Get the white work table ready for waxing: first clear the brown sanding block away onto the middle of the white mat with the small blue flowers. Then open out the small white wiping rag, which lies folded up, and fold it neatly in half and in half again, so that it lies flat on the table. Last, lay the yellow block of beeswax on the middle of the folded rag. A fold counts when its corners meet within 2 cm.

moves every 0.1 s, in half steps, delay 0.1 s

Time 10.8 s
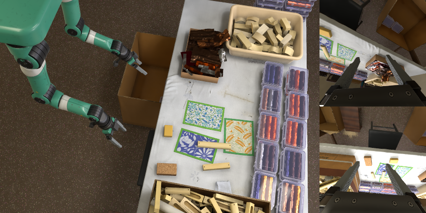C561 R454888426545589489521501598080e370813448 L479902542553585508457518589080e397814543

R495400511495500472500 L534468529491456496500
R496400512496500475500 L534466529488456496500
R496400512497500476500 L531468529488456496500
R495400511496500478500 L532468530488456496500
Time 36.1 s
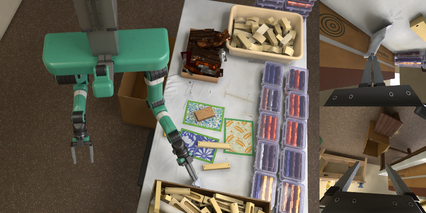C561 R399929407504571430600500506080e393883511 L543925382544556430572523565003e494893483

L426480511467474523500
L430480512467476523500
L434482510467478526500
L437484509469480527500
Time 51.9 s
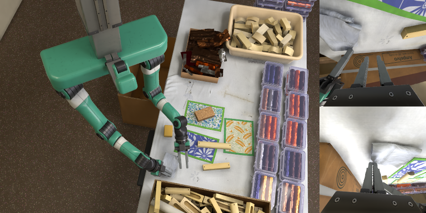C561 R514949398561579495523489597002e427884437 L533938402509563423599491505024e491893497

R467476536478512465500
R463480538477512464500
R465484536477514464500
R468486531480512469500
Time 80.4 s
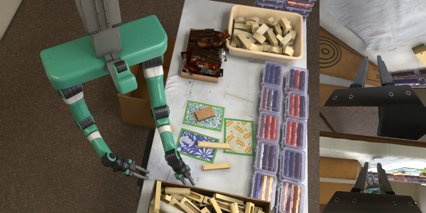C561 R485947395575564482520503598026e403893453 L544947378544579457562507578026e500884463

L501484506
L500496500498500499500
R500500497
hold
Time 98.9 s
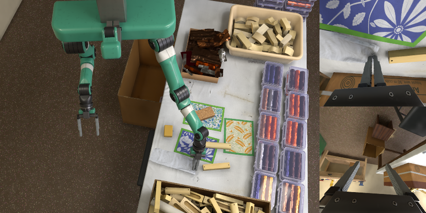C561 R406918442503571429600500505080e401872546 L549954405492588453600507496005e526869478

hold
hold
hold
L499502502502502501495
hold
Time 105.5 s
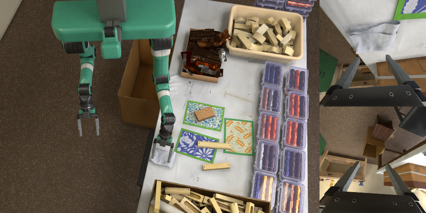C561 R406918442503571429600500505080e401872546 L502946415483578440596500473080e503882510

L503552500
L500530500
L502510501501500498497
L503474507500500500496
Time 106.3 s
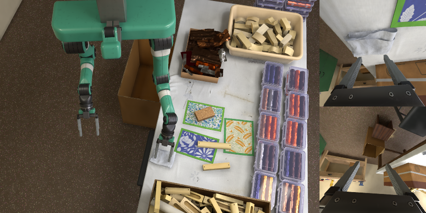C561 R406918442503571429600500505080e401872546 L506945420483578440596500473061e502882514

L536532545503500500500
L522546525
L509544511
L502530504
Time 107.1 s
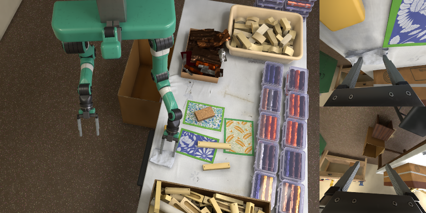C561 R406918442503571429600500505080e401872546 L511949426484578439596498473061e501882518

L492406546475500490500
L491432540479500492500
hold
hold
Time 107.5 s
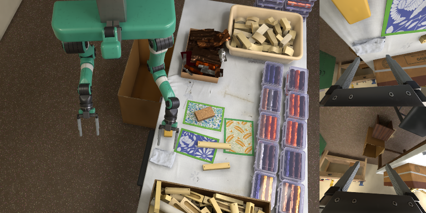C561 R406918442503571429600500505080e401872546 L510936433488571430596491473080e495879531

L501498498
hold
hold
hold
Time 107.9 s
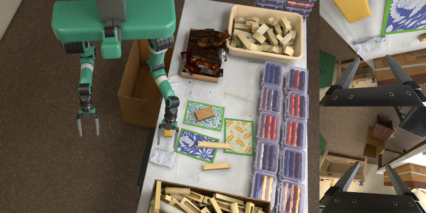C561 R406918442503571429600500505080e401872546 L510936433488570430596490473080e495879531

L505498538503488500500
L509494577506478502500
L513492610508470503500
L511492609508470503500
L510494573504480501500
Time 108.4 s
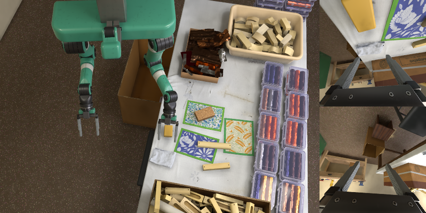C561 R406918442503571429600500505080e401872546 L511935446496572431599492485080e488874543

L505498535
L503500507500498500500
hold
L500500500
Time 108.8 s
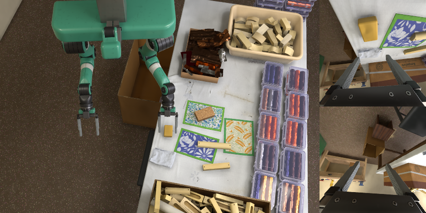C561 R406918442503571429600500505080e401872546 L512934453500573432599493492080e485872546

hold
B492502502
B481504504
B474506505
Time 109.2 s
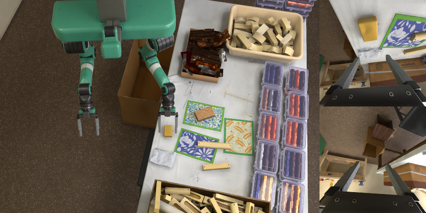C561 R407918444504570429600500505080e402872549 L513934455500573432599493492080e485872549

B479504504
hold
hold
hold
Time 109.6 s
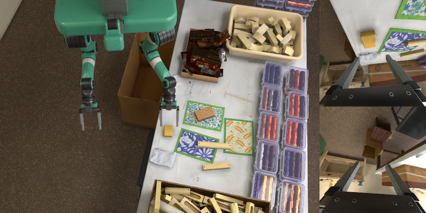C561 R408918450504571429600500506080e402872554 L514934462501573432600493493080e485872555

hold
hold
hold
hold
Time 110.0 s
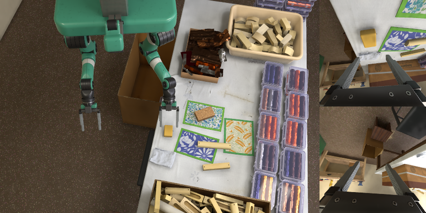C561 R408918449504571429600500506080e402872554 L514934462501573432599493493080e485872555

hold
L500530500511500505500
L502560501522498511500
L502578501522498511500
L502574501516498509500
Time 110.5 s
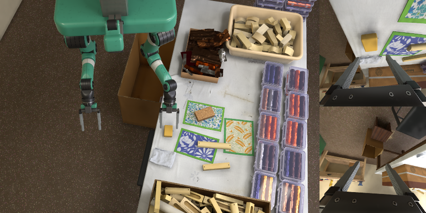C561 R408918449504571429600500506080e402872554 L514942462498579439600498493080e488875550

L499568502
L499560502
L499540502
hold
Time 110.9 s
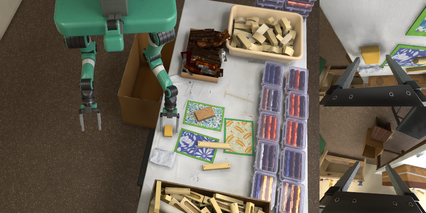C561 R408918450504571429600500506080e402872554 L514953462496581441600500494080e491877546

L502504501
L502500501500500500495
hold
L500500500
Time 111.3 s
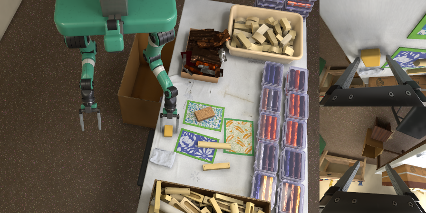C561 R408918450504571429600500506080e402872554 L514954462496581441600500494076e490877546

L500500500500500500495
hold
L500500500500500500495
hold
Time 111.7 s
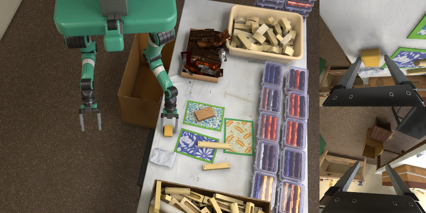C561 R408918450504571429600500506080e402872554 L514954462496581441600500494066e490877546

L500500500500500500495
hold
L500500500500500500495
hold
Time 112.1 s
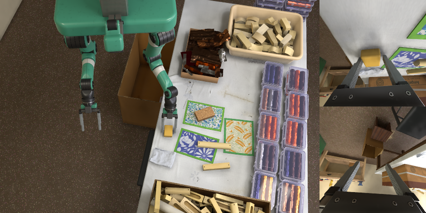C561 R408918450504571429600500506080e402872554 L514954462496581441600500494056e490877546

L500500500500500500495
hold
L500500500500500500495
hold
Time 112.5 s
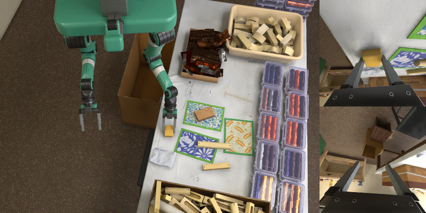C561 R408918450504571429600500506080e402872554 L514954462496581441600500494049e490877546

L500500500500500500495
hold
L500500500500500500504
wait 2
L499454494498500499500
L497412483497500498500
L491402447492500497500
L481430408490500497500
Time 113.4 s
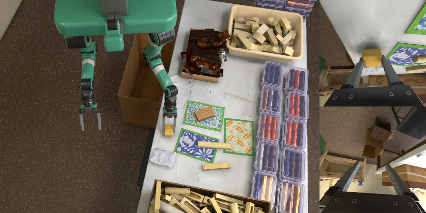C561 R408918450504571429600500506080e402872554 L514945461497581441600499494050e491876549

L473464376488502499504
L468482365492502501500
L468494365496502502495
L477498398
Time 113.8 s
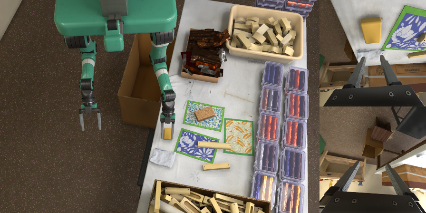C561 R408918450504571429600500506080e402872554 L510938440497577436600498493044e502881535

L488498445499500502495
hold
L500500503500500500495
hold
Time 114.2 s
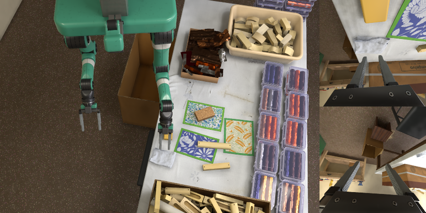C561 R408918450504571429600500506080e402872554 L507938430496577436600499493030e503881529

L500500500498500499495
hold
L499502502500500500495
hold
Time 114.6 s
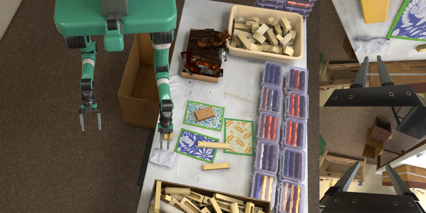C561 R408918450504571429600500506080e402872554 L507938430497576435600498493020e503881530

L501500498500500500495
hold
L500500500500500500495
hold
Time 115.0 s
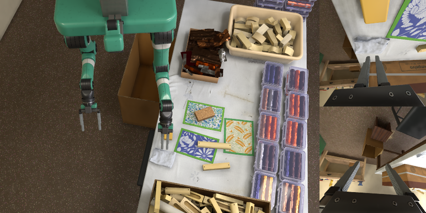C561 R408918450504571429600500506080e402872554 L508938430497576436600499493010e503881529

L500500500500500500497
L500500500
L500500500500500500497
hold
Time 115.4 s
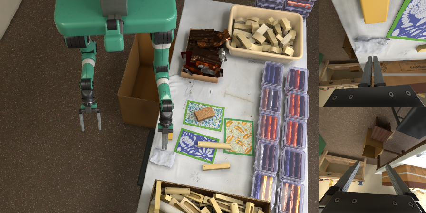C561 R408918450504571429600500506080e402872554 L507938430497576436600499493000e503881529

hold
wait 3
L509496536498500499527
L516490570495500497540
L524488601493500495540
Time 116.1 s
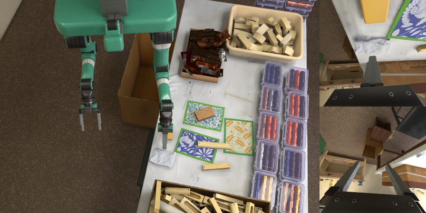C561 R408918449504571429600500506080e402872554 L508937432497576435600498493000e502881534

L525488603493500495540
L526488599495500494540
L525488593495500494540
L516492568496500495529
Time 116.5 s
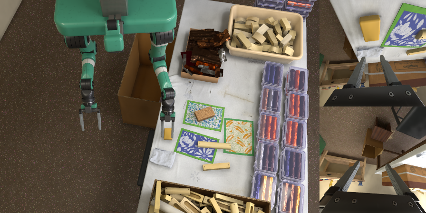C561 R408918449504571429600500506080e402872554 L513935451499574433600495493058e494876550

hold
hold
hold
hold
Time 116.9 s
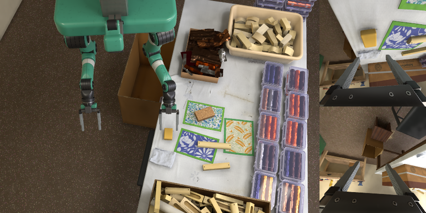C561 R408918449504571429600500506080e402872554 L514934457500573432600493493080e490874553

L502530501513498506500
L502558501522498511500
L503576500524498512500
L500572500515500506500
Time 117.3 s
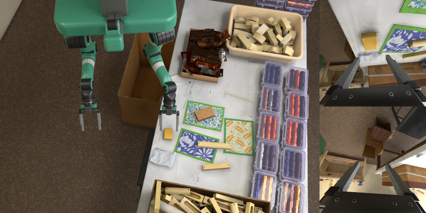C561 R408918450504571429600500506080e402872554 L514940457498578437600497493080e492876548

L500568503508500503500
L499560502
L502540501
L500520500
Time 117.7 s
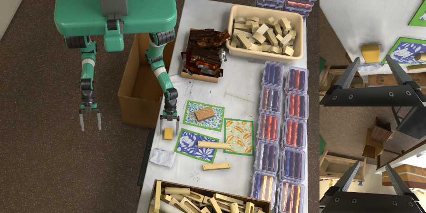C561 R408918450504571429600500506080e402872554 L514952457496581441600500493080e494878544

hold
L500500500500500500495
hold
hold
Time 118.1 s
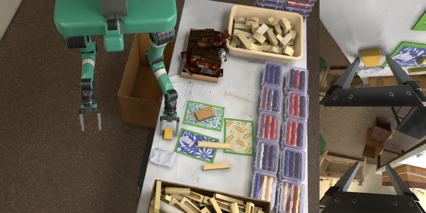C561 R408918450504571429600500506080e402872554 L514954457496581441600500494076e494878544

L500500500500500500495
hold
L500500500500500500495
hold
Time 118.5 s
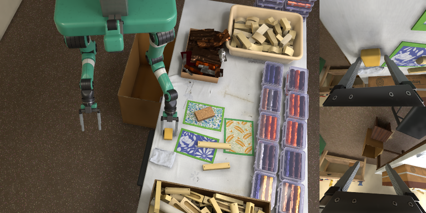C561 R408918450504571429600500506080e402872554 L514953457496581441600500494065e494878544

L500500500500500500495
hold
L500500500500500500495
hold
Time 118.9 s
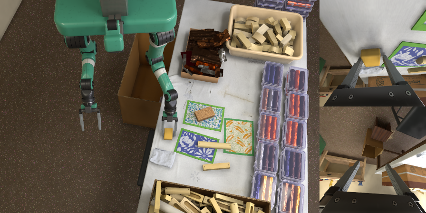C561 R408918450504571429600500506080e402872554 L514953457496581441600500494055e494878544

L500500500500500500495
hold
L500500500500500500495
hold
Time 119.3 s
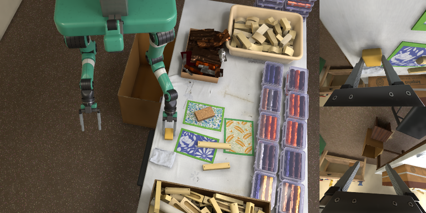C561 R408918450504571429600500506080e402872554 L514953457496581441600500494050e494878544

L500500500500500500495
hold
L500500500500500500504
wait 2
L500456497
L496418488498500499500
L491406454492500497500
L481430420488500496500
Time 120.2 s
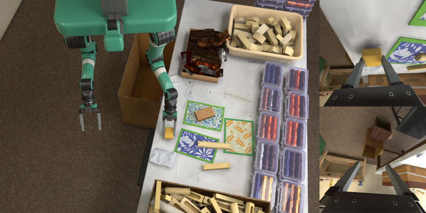C561 R408918450504571429600500506080e402872554 L514945456497581441600499494049e494877546

L472458387487502498500
L468478375
L468494375496502502500
L469508380500500503500
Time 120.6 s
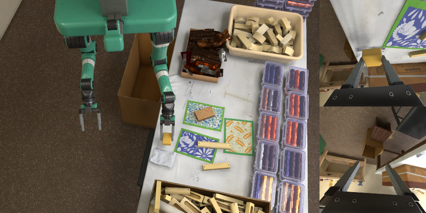C561 R408918450504571429600500506080e402872554 L509938437497577436600498493049e502881533

L477542408508500503500
L485572438513500502500
L494578471513500502500
L499562492
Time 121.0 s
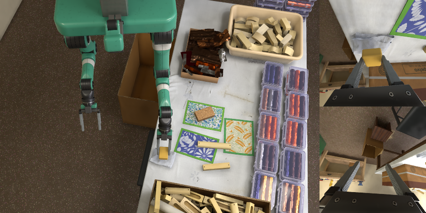C561 R408918449504571429600500506080e402872554 L506946421496580440600500493049e504881516

L499536502
L500516503
hold
hold
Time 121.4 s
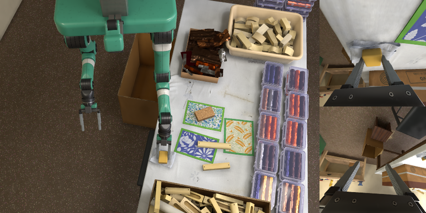C561 R408918450504571429600500506080e402872554 L505952421496581441600500493049e504881514

L502500501500500500519
hold
hold
hold
hold
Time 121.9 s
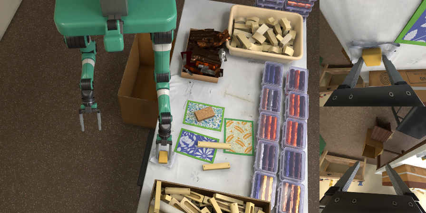C561 R408918450504571429600500506080e402872554 L506952421496581441600500493068e504881514

hold
hold
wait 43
L500492500
L500454500496500499500
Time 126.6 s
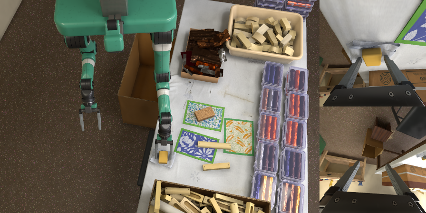C561 R408918450504571429600500506080e402872554 L506952421496581441600500493068e504881514

L499412504491500499500
L503384520477500498500
L508380537465500497500
L512386560457500494500
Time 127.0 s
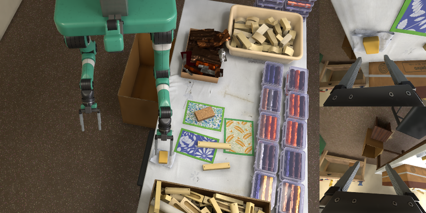C561 R408918449504571429600500506080e402872554 L506935424497574433600498493068e504882525

L515394569459500493500
L512426552470500494500
L506462526
hold
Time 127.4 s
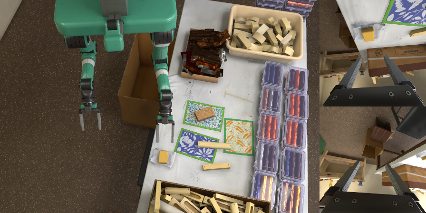C561 R408918450504571429600500506080e402872554 L508921433499560420600494494068e501879543

hold
hold
hold
hold
L484524498513502502460
